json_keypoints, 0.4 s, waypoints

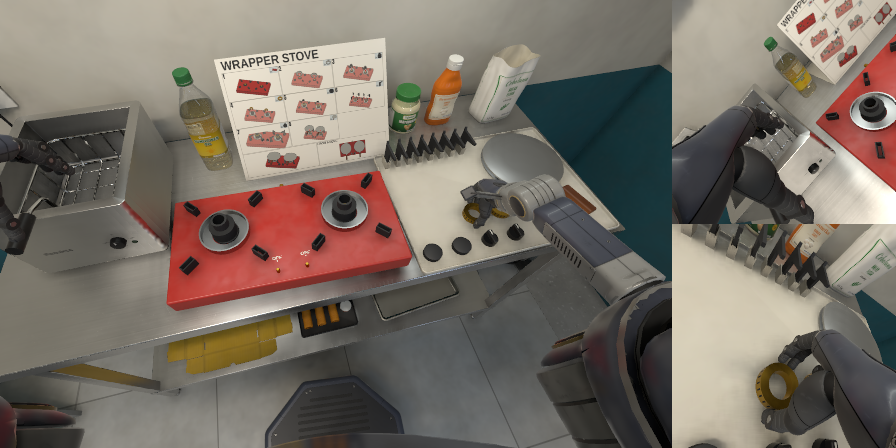R 508 -416 19, 0 0 -100, 97 -25 0, 60, tips 15 9 125, 24 85 125, 6 84 125, -10 40 66, -21 39 60. L 421 380 312, 0 0 -100, -98 20 0, 96, tips 15 12 123, 21 -106 124, 4 -106 125, -13 -107 122, -28 -104 102. Base. Head -7 57. Camera 102 -8 667, 54 -7 -84, -12 -99 0
{"right": {"points": [507.4, -416.4, 139.2, 468.7, -406.3, 19.2, 546.4, -426.7, 19.3], "thumb": [15.4, 9.2, 124.6], "index": [23.7, 85.0, 125.5], "middle": [6.0, 84.3, 125.2], "ring": [-9.8, 40.2, 66.5], "little": [-21.4, 38.9, 60.2]}, "left": {"points": [421.8, 380.1, 431.8, 364.6, 391.6, 312.0, 478.3, 368.7, 311.7], "thumb": [15.1, 12.0, 123.1], "index": [21.1, -105.7, 124.2], "middle": [4.0, -106.2, 125.3], "ring": [-12.5, -106.9, 121.5], "little": [-28.1, -104.4, 102.2]}, "base": [0.0, 0.0, 0.000], "head": [-0.121, 0.999]}

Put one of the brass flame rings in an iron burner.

{"right": {"points": [507.5, -416.4, 139.4, 474.5, -407.7, 19.3, 540.9, -425.2, 19.4], "thumb": [15.4, 13.2, 124.6], "index": [23.7, 77.4, 125.5], "middle": [6.0, 76.7, 125.3], "ring": [-9.9, 40.4, 65.9], "little": [-20.8, 38.7, 59.9]}}
